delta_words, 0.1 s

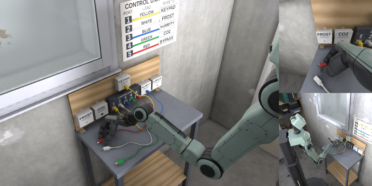R -187 816 781, -51 78 -36, -54 3 84, 9, tips 20 36 148, 21 76 150, 8 52 90, -14 48 79. Base. Camera 834, -1 58 82, 100 1 0

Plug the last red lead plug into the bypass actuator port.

R down 2 near 1 tipaway 0 close 1t500501500i500499500m500500500r500500499 B500500500
